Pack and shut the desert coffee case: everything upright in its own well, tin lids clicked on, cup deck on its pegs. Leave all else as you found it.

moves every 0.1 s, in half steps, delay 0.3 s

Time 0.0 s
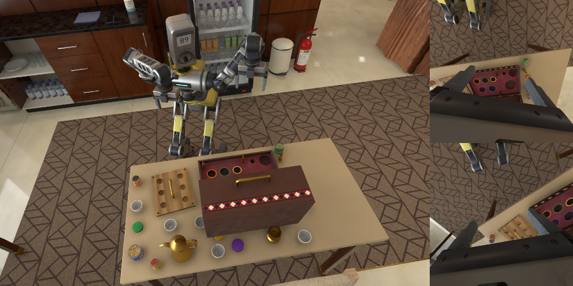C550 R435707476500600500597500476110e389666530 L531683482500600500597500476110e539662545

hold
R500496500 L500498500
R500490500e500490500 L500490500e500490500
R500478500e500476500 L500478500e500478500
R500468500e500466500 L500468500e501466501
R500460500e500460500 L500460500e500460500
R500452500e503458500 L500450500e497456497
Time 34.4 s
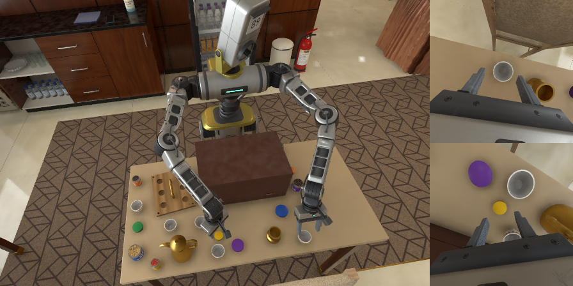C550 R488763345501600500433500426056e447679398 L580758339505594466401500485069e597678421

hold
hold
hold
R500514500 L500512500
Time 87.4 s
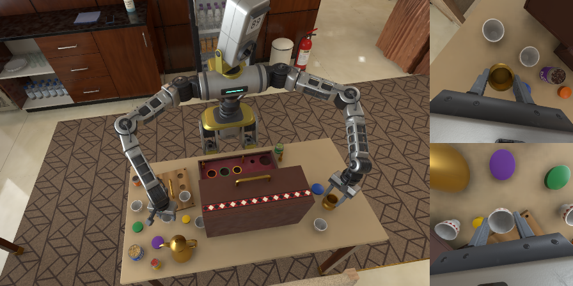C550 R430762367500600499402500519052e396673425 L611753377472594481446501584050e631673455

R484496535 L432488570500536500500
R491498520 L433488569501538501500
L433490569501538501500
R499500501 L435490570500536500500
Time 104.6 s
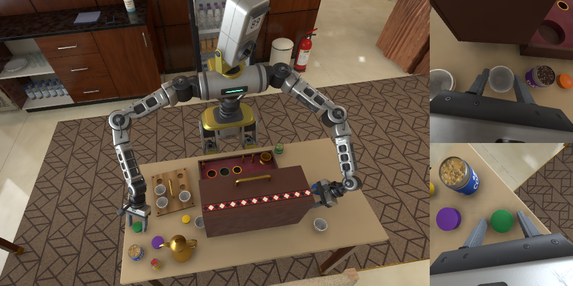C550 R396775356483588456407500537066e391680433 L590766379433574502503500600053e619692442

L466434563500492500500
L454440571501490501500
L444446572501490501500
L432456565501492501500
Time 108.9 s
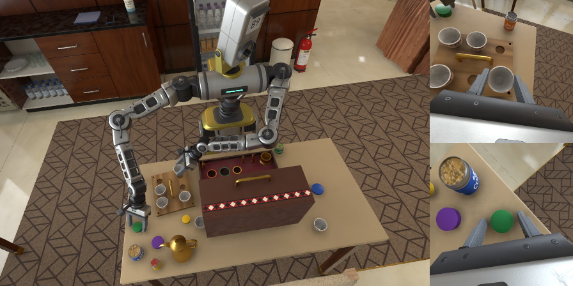C550 R396775356483588456407500537066e391680433 L439759423434574490485500599053e545703423

L500528500
L500522500
hold
L501504501
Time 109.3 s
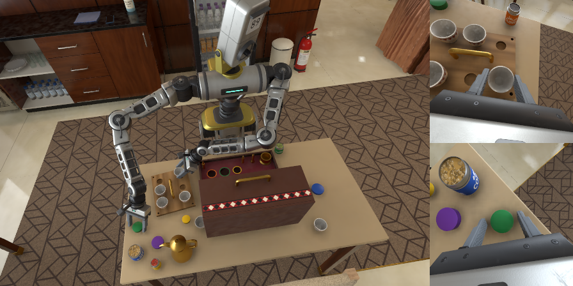C550 R396775356483588456407500537066e391680433 L438766423434574490485500599053e544706425

hold
hold
R500500500500500500460 L500502500501500499510
R500500500500500500460
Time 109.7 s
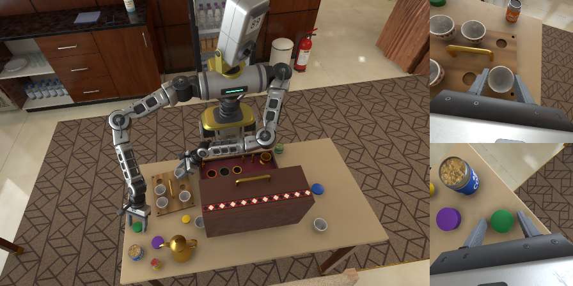C550 R396775356483588456407500537066e391680433 L438767423433574490485500599053e544707426

R500500500500500500460
R500500500500500500490
R500492500500500500490 L501492499
R501480501500500500490 L500480500e502484490
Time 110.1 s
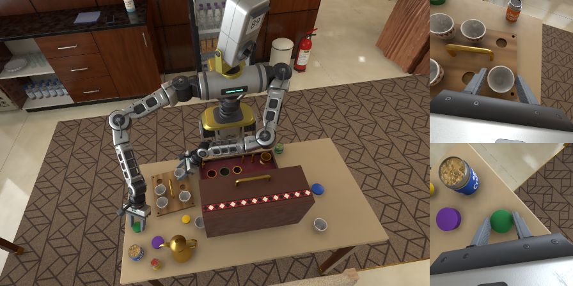C550 R396775356483588456407500537047e391680433 L438767423434574490485500599063e544707426

R514466506500494500500 L511464497500496500500
R538454514500486500500 L530450494500492500500
R564450524500478500500 L554446487500484497500
R584456533500472500500 L577450482502478496500
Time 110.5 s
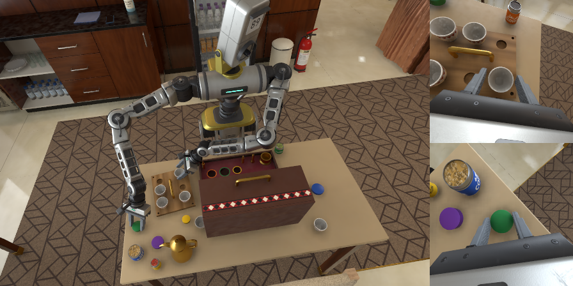C550 R397771356484588456406500535047e389678435 L439763423434574490484500599063e545704424

R591464538500466500500 L593458478502474496500
R595470539500464500500e494488514 L598464476500470497500e582490491
R598474539500466500500 L600468477500470497500e581488495
R599476541501466499500 L601470479502470496500e581488501
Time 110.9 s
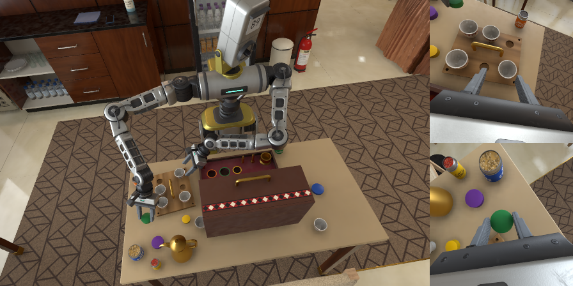C550 R414761363493588453401500516047e386676442 L455752419438576480470500595063e560702420

R599478544501464499500 L602470477503470494500e579486505
R599478544500464500500 L601470479503470497500e580482509
R599478544500466500500 L601472479503470497500
R598478542501466499500 L602472477502470496500
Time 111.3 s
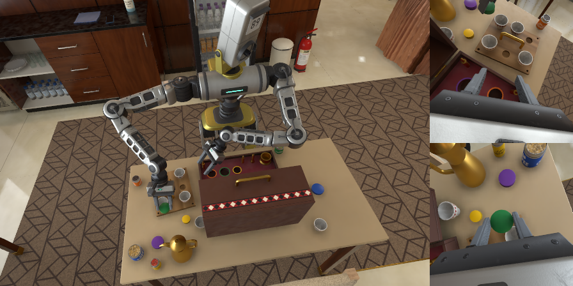C550 R435756372505588453401500489047e386674442 L476745414446577468449500586063e577699420

R598478545501466499500 L602470477503470494500
R596478546500466500500 L602470477504470496500
R596480546500466500500e527496453 L604472479503470497500e578470533
R598480548500466500500e534494446 L604472479503472497500e577462537
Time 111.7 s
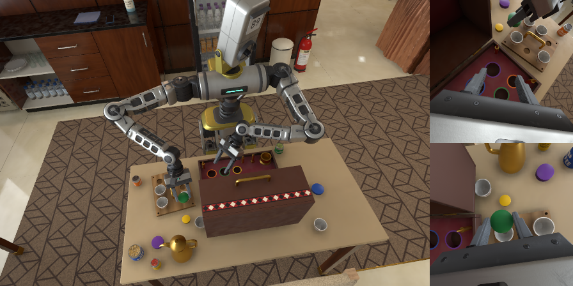C550 R456751382517588456407500464047e388674437 L498738410455579458432500573063e594695424

R596482549500466500500e541498442 L602470480504472496500
R596486552500466500500e548500438 L602470480504472496500
R596490555501464499500 L602470477503472497500
R595492556501464499500 L602472477504472499500
